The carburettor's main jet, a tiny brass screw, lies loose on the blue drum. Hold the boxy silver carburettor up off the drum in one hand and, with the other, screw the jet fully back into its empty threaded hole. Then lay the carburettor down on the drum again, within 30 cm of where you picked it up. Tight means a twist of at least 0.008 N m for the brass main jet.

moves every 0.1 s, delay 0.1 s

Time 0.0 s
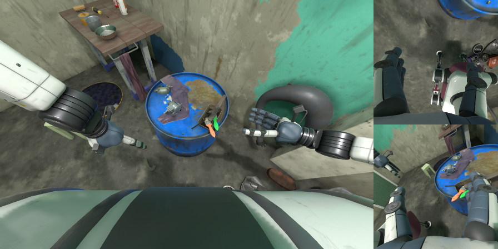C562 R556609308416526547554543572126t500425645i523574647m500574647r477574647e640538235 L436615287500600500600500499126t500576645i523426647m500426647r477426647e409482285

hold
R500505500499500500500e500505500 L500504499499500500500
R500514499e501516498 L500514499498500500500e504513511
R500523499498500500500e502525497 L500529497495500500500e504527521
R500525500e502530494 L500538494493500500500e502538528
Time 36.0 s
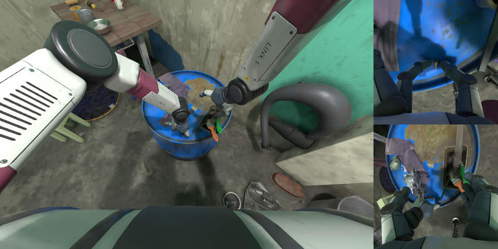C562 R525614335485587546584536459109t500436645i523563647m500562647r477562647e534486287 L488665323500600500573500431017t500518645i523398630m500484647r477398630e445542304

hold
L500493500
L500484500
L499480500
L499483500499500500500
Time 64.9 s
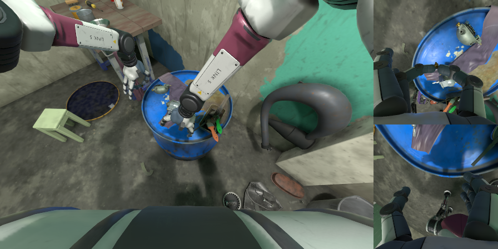C562 R477633313470596501595530493109t500436645i523563647m500562647r477562647e535510298 L437626372500600508571494570003t500513629i523413640m500492630r477414641e414527303

R452499515504491498500e510548513
R463497530508498497500e509547509
R477495544511504496500e508546506
R492493553512511495500e508543503
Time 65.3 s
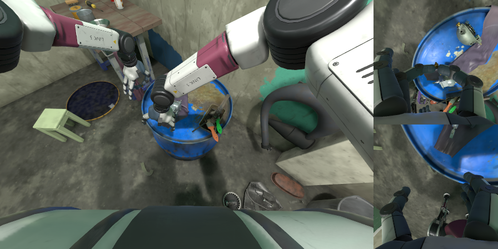C562 R461631325475597508597525501109t500436645i523563647m500562647r477562647e539531303 L437626373500600508571494570003t500513629i523413640m500492630r477414641e415527303

R506495555512516494500e508539501
R518498552511518493500e507535499
R525500545509518493500e506529498
R526501535507516494500e505523497
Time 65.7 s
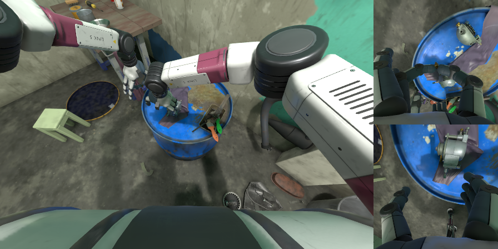C562 R467630347490596527596516479109t500436645i523563647m500562647r477562647e542546303 L437626373500600508571494570003t500513629i523413640m500492630r477414641e414527303

R523502524505512495500e504517498
R515502514503508496500e502510498
R506501505
hold
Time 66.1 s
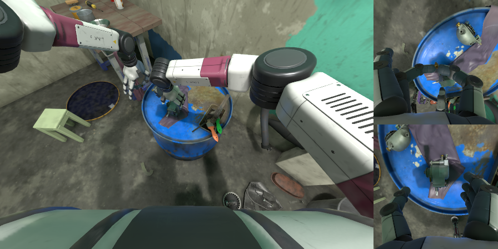C562 R475631354499595531594512467109t500436645i523563647m500562647r477562647e543551302 L437626372500600508571494570003t500513629i523413640m500492630r477414641e415527303

hold
hold
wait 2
R500511504501500501500
R500524508502499501500
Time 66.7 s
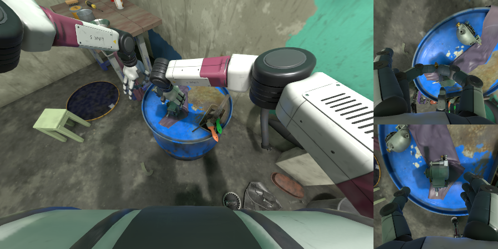C562 R474631354499595532594512467109t500436645i523563647m500562647r477562647e543552302 L437626373500600508571494570003t500513629i523413640m500492630r477414641e415527303

R500533510502499501500
R500534511502500501500
R500529509502500501500
R500523508
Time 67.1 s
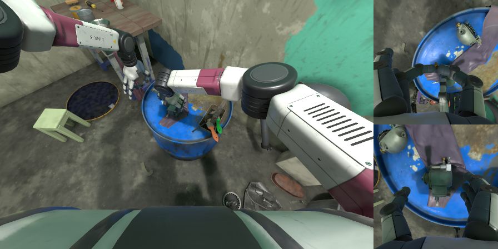C562 R475645359497594534594514468109t500436645i523563647m500562647r477562647e537561298 L437626373500600508571494570003t500513629i523413640m500492630r477414641e415527303

R500519507501499501500
R500517506
R499515506
R499514505
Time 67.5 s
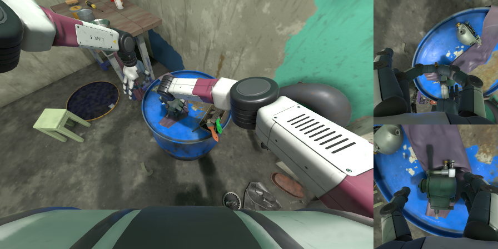C562 R474653362496594535594515469109t500436645i523563647m500562647r477562647e532566295 L437626373500600508571494570003t500513629i523413640m500492630r477414641e414527303

R499508503
hold
hold
hold
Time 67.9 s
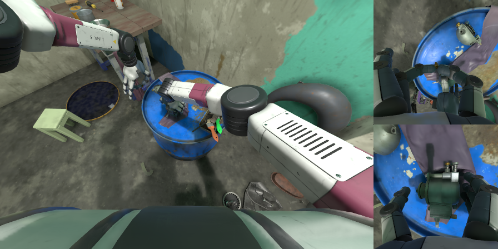C562 R474656363496594535594515469109t500436645i523563647m500562647r477562647e529567293 L437626373500600508571494570003t500513629i523413640m500492630r477414641e415527303

Rt500505500i500497500m500497500r500497500
Rt500506500i500496500m500496500r500496500
Ri500496500m500496500r500496500
Ri500496500m500496500r500496500
Ri500496500m500496500r500496500
Ri500496500m500496500r500496500
Rt500502500i500496500m500496500r500496500
Rt500503500i500496500m500496500r500496500
Ri500496500m500496500r500496500
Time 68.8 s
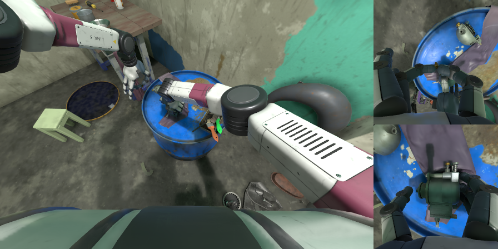C562 R474656363496594535594515469093t500443645i523554647m500554647r477553647e530567293 L437626373500600508571494570003t500513629i523413640m500492630r477414641e415527303

Rt500503500i500496500m500496500r500496500
R500500500t500504500i500495500m500495500r500495500
Ri500495500
Rt500504500i500495500m500495500r500495500
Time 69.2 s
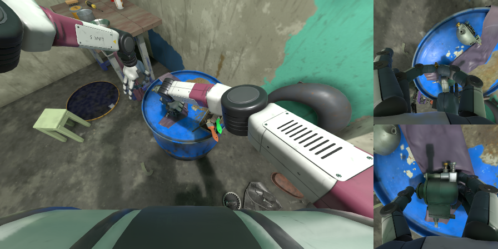C562 R474656363496594535594515469086t500446645i523549647m500549647r477549647e530567293 L437626373500600508571494570003t500513629i523413640m500492630r477414641e415527303

Rt500504500i500495500m500495500r500495500
Rt500502500i500499500m500499500r500499500
Rt500512500i500495500m500495500r500495500
Rt500523499i500489500m500490500r500490500
Rt500531496i500484499m500485499r500485499
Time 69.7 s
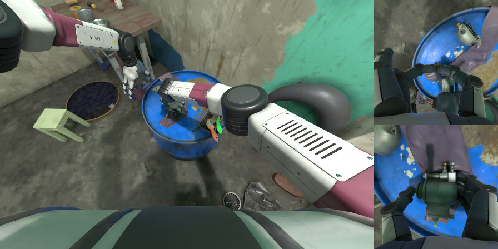C562 R474656363496594535594515469082t500449645i523548647m500548647r477548647e530567293 L437626373500600508571494570003t500513629i523413640m500492630r477414641e415527303

Rm500484499r500484499
Rt500530496i500481499m500481499r500481499
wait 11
Lt500497498m500503499
hold
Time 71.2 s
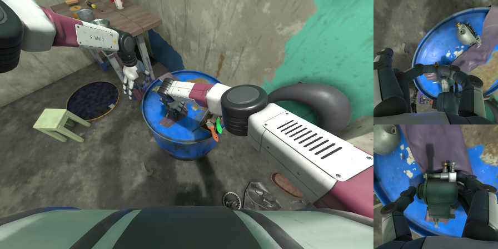C562 R474656363496594535594515469080t500450645i523547647m500548647r477548647e529567293 L437626373500600508571494570003t500513629i523413640m500492630r477414641e415527303

hold
hold
hold
hold
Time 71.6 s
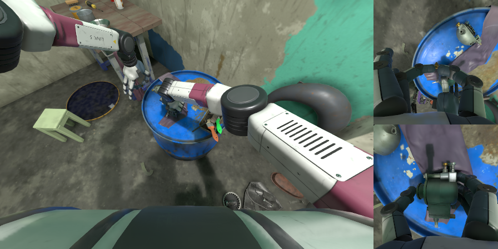C562 R474656363496594535594515469080t500450645i523547647m500548647r477548647e529567293 L437626373500600508571494570003t500512629i523413640m500492631r477414641e415527303

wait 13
Lt500497499m500504498
hold
hold
hold
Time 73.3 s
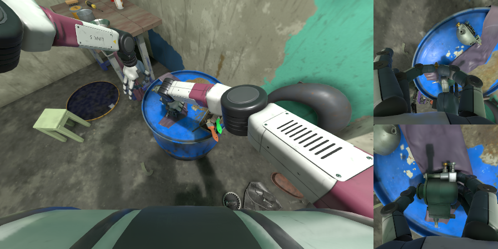C562 R474656363496594535594515469080t500450645i523547647m500548647r477548647e529567293 L437626373500600508571494570003t500512629i523413640m500492631r477414641e415527303

hold
hold
hold
hold
hold
hold
hold
hold
hold
hold
Rt500530496
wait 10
Lm500505497
hold
hold
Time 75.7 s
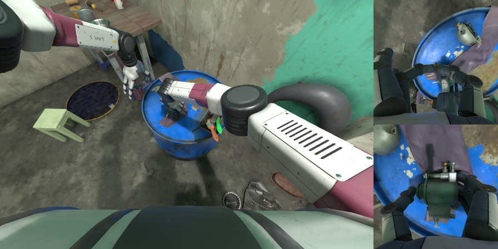C562 R474656363496594535594515469080t500450645i523547647m500548647r477548647e529567293 L437626373500600508571494570003t500512629i523413640m500492631r477414641e415527303

hold
hold
hold
hold
R499488499
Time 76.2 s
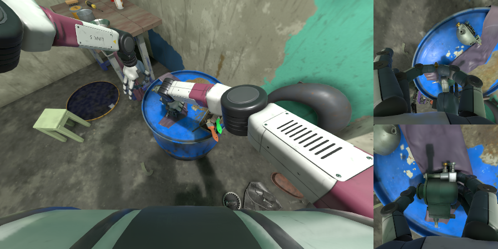C562 R474656363496594535594515469080t500450645i523547647m500548647r477548647e529567293 L437626373500600508571494570003t500512629i523413640m500492631r477414641e415527303

R499477498501501501500
R499473497503502504500i500481498
R499477495506503507500r500483498
R499486496508503510500 L500501500
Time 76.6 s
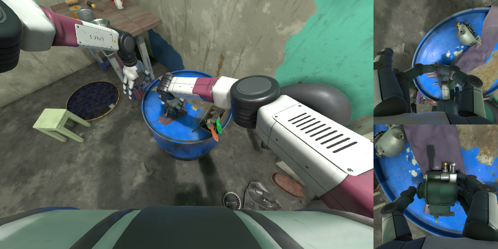C562 R474647362494592538593520468079t500450645i523547647m500547647r477547647e539561298 L437626373500600508571494570003t500512629i523413640m500492631r477414641e415527303

R499494496508504512500
R499498496508504512500
R499498496509504512500
R499498496509504512500
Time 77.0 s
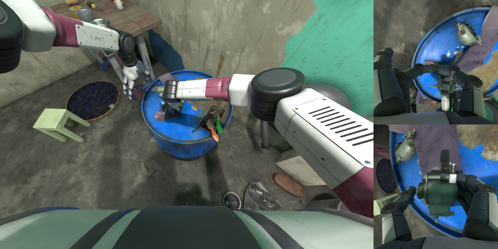C562 R473645360481584551586539466079t500450645i523547647m500547647r477547647e550562300 L437626373500600508571494570003t500512629i523413640m500492631r477414641e415527303

R499499496509504512500
R498499496509505512500
R499498496509505512500
R499498496510504512500
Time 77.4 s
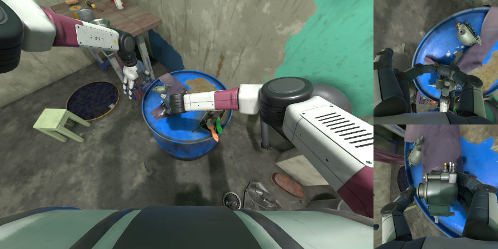C562 R472644359471572563574558467079t500450645i523547647m500547647r477547647e557569297 L437626373500600508571494570003t500512629i523413640m500492631r477414641e415527303

R499499496510504512500
R498499497510504512500
R498498497510504512500
R499499496509504512500
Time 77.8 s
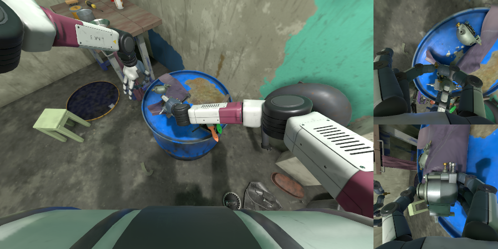C562 R471644358464556574561575473079t500450645i523547647m500547647r477547647e562579291 L437626373500600508571494570003t500512629i523413640m500492631r477414641e415527303

R499499496509505512500
R498499497510505512500t500530496
R498499497510504512500
R498499496510504512500m500482498
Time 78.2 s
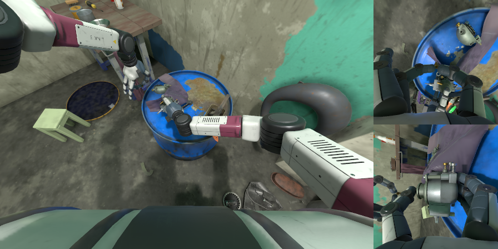C562 R471643357461539584545587480079t500450645i523548647m500547647r477547647e562589284 L437626373500600508571494570003t500512629i523413640m500492631r477414641e415527303

R498499496510504512500
R498499497510505512500
R498498497510505512500
R498499496510504512500
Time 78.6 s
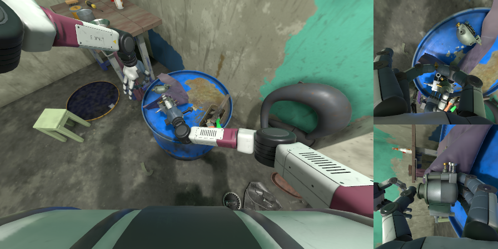C562 R470643356462519590527596491079t500450645i523548647m500547647r477547647e558597277 L437626373500600508571494570003t500512629i523413640m500492631r477414641e415527303

R498499497510504512500
R498499497509505512500
R497499497509505512500
R497499497509504511500
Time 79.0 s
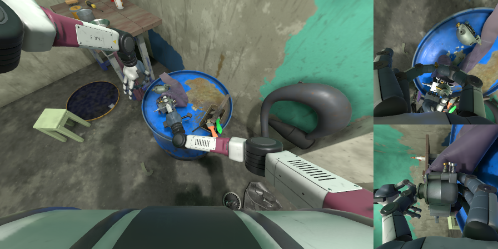C562 R469642355466500594509600503079t500450645i523548647m500547647r477547646e549601272 L437626373500600508571494570003t500512629i523413640m500492631r477414641e415527303

R497499497509504510500
R498499498506503508500
R499499499503502505500
R500499499502501502500
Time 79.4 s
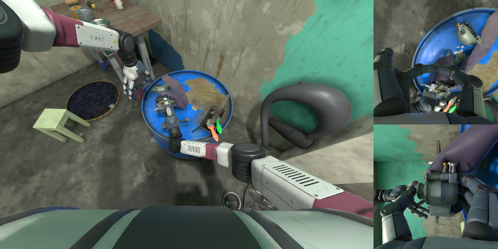C562 R468642354472485595497599514079t500450645i523548647m500547647r477547646e540602269 L437626373500600508571494570003t500512629i523413640m500492631r477414641e415527303

hold
R500499500500500500500
hold
hold
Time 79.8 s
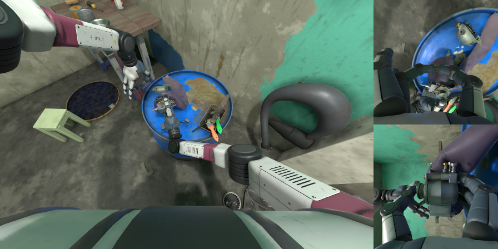C562 R468642354472484595496599515079t500450645i523548647m500547647r477547646e540602269 L437626373500600508571494570003t500512629i523413640m500492631r477414641e415527303

hold
hold
hold
hold
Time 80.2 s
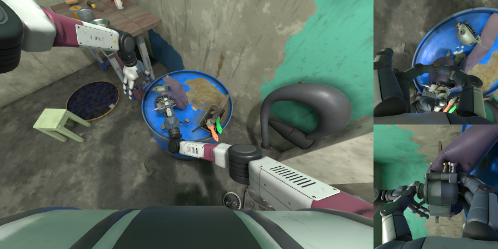C562 R468642354472484595496599515079t500450645i523548647m500547647r477547646e540602269 L437626373500600508571494570003t500512629i523413640m500492631r477414641e415527303

hold
hold
hold
hold
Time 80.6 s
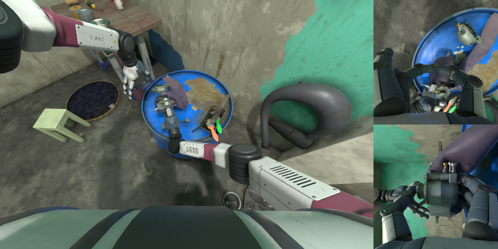C562 R468642354472484595496599515079t500450645i523548647m500547647r477547646e540602269 L437626373500600508571494570003t500512629i523413640m500492631r477414641e415527303

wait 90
L510498496499501500500
L520497491497502500500
L525497489496503500500
L526499488496503500500
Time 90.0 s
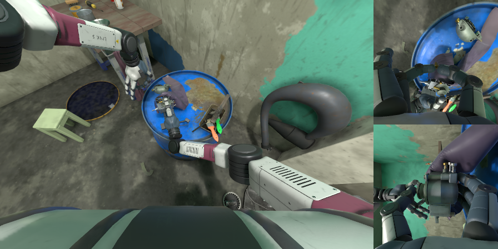C562 R468642354472484595496599515079t500450645i523548647m500547647r477547646e539602269 L442625370500600506573496569003t500512629i523413640m500492631r477414641e417526303

L527500488497503500500e515495502
L528501488498503500500e515494501
L526503488499504500500e514496502
L525505489500504500500
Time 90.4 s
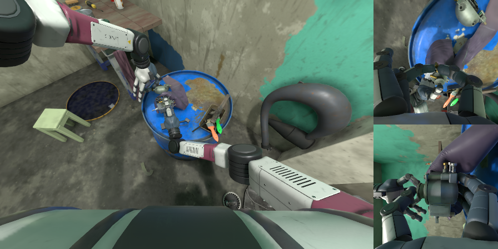C562 R468642354472484595496599515079t500450645i523548647m500547647r477547646e539602269 L454626365500600502576499565003t500512629i523413640m500492631r477414641e424525304

L522504490500503500500
L517502492500503500500
L509501496
L503501499
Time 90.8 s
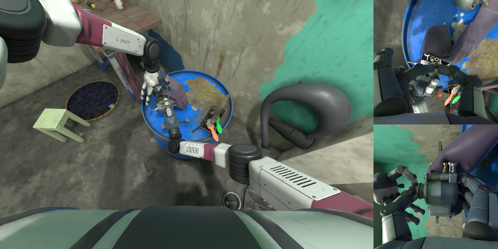C562 R468642354472484595496599515079t500450645i523548647m500547647r477547646e540602269 L462627361500600502579499561003t500512629i523413640m500492631r477414641e427524304

hold
hold
hold
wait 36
L500504499503500499500
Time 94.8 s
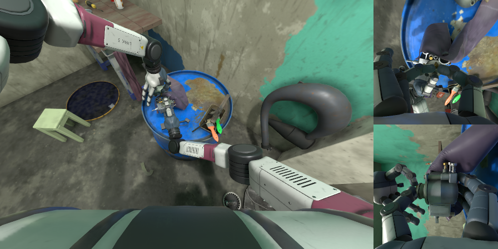C562 R468642354472484595496599515079t500450645i523548647m500547647r477547646e540602269 L462627361500600502579499561003t500512629i523413640m500492631r477414641e427524304

L500507498506501498500
L500508498505501499500
L500506499503500499500
L500506499
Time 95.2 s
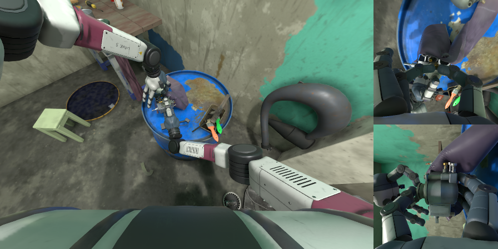C562 R468642354472484595496599515079t500450645i523548647m500547647r477547646e540602269 L462630361502600508579493561003t500512629i523413640m500492631r477414641e426523304

L499505499501500500500
L500505500
L500504500
L500502500
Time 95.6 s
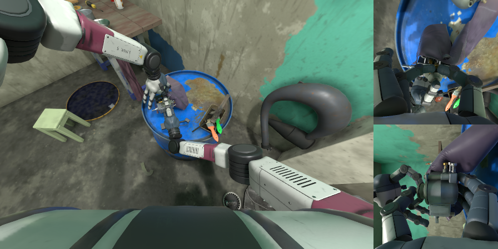C562 R468642354472484595496599515079t500450645i523548647m500547647r477547646e540602269 L462633361502600509579493561003t500512629i523413640m500492631r477414641e426524304

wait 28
L500500500
L500501500
L501502499
L501502499
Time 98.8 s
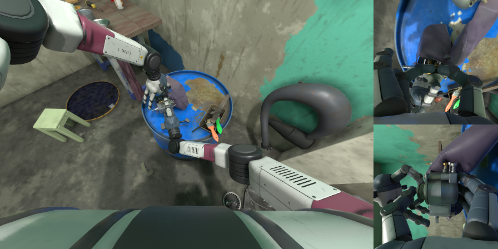C562 R468642354472484595496599515079t500450645i523548647m500547647r477547646e540602269 L462633361502600509579493561003t500512629i523413640m500492631r477414641e426525304

hold
L500501500
hold
hold
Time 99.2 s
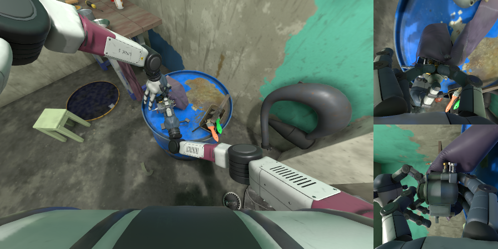C562 R468642354472484595496599515079t500450645i523548647m500547647r477547646e540602269 L462634361502600509579493561003t500512629i523413640m500492631r477414641e427525304

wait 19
Ri500481498
hold
hold
hold
hold
hold
hold
hold
hold
hold
hold
hold
hold
L499500500
hold
hold
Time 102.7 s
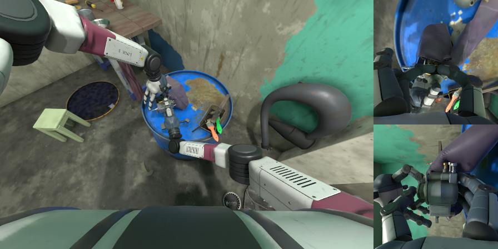C562 R468642354472484595496599515079t500450645i523548646m500547647r477547646e540602269 L462634361502600509579493561003t500512629i523413640m500492631r477414641e426525304

L500501500
hold
hold
L500500500
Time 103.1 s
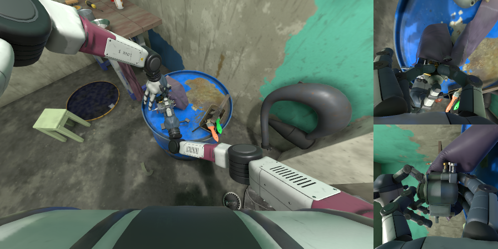C562 R468642354472484595496599515079t500450645i523548646m500547647r477547646e540602269 L462634361502600509579493561003t500512629i523413640m500492631r477414641e426526304

L500501500
hold
hold
hold
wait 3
